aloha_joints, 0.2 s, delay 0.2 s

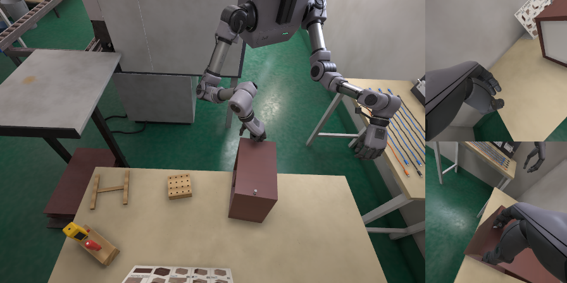R joints 10 29 123 54 -104 -27, 430 -305 1088, -11 -12 -99, 57 80 -16, 68, tips 15 5 125, 24 89 126, 5 89 126, -11 40 66, -27 38 59. L joints 52 -14 56 11 -75 -31, 712 66 1112, 3 -2 -100, -76 65 -4, 16, tips 15 -31 124, 22 -62 125, 5 -62 125, -12 -63 122, -32 -64 110. Torso joints 610. Base. Camera 918 -746 1855, -54 28 -79, 42 91 3
[0.915, -0.243, 0.972, 0.196, -1.311, -0.547, 0.17, 0.015, -0.031, 0.124, 0.022, -0.062, 0.125, 0.005, -0.062, 0.125, -0.012, -0.063, 0.122, -0.032, -0.064, 0.110, 0.175, 0.508, 2.140, 0.945, -1.815, -0.475, 0.71, 0.015, 0.005, 0.125, 0.024, 0.089, 0.126, 0.005, 0.089, 0.126, -0.011, 0.040, 0.066, -0.027, 0.038, 0.059, 0.610, 0.000, 0.000, 0.000]

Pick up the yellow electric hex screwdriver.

[0.915, -0.244, 0.972, 0.196, -1.311, -0.546, 0.18, 0.015, -0.031, 0.124, 0.021, -0.062, 0.126, 0.005, -0.062, 0.126, -0.013, -0.063, 0.122, -0.031, -0.064, 0.110, 0.205, 0.507, 2.152, 0.973, -1.825, -0.447, 0.71, 0.015, 0.005, 0.125, 0.025, 0.088, 0.126, 0.005, 0.089, 0.126, -0.011, 0.040, 0.066, -0.027, 0.038, 0.059, 0.610, 0.000, 0.000, 0.000]
